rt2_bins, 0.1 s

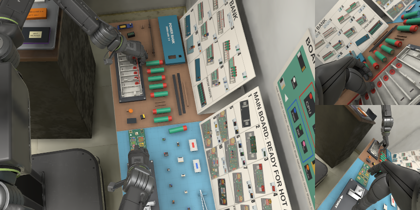R 409 -101 935, 0 0 -100, 9 100 0, 81, tips 13 -10 103, 18 89 104, 3 90 105, -11 90 102, -24 88 86. L 472 308 885, 7 0 -100, -99 10 -7, 11, tips 13 -28 104, 20 -51 105, 5 -51 105, -8 -34 55, -18 -33 49. Base. Camera 417 -417 2140, 7 39 -92, 99 -16 1

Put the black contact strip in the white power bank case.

0 128 128 128 128 128 128 0 128 128 128 128 128 128 128 128 128 128 128 128 128 128 128 128 128 132 128 128 128 218 128 128 128 128 128 128 128 128 128 128 128 128 128 128 128 128 128 128
